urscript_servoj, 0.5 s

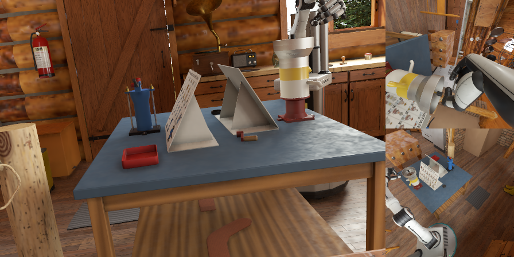R joints -40 30 66 -74 48 -10, 784 366 1131, 65 -56 -52, 66 75 2, 13, tips 24 42 155, 25 91 156, 9 62 105, -14 57 93, -30 55 84. Torso joints 413. Base. Camera 2332 846 1097, -76 -60 -23, -59 80 -11
servoj([-0.6982, 0.5209, 1.1601, -1.2882, 0.8446, -0.1739])
rq_move(230)
set_thumb([0.024, 0.042, 0.155])
set_index([0.025, 0.091, 0.156])
set_middle([0.009, 0.062, 0.105])
set_ring([-0.014, 0.057, 0.093])
set_little([-0.030, 0.055, 0.084])
set_torso([0.413])
set_base([0.000, 0.000, 0.0000])

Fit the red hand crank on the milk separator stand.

servoj([-0.6984, 0.5219, 1.1586, -1.2880, 0.8462, -0.1752])
set_ring([-0.014, 0.056, 0.093])
set_little([-0.030, 0.056, 0.084])
set_base([0.045, 0.123, -0.1293])
